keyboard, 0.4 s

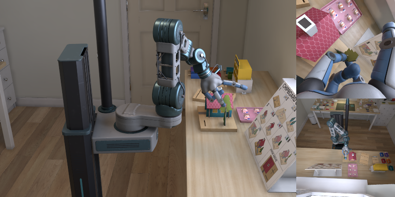R 334 724 1504, 52 85 -5, -4 -4 -100, 0, tips 0 -9 157, 123 0 139, 0 9 157, 23 0 98. Base. Camera 856, -1 42 91, 100 2 0

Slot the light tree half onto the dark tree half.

> f10
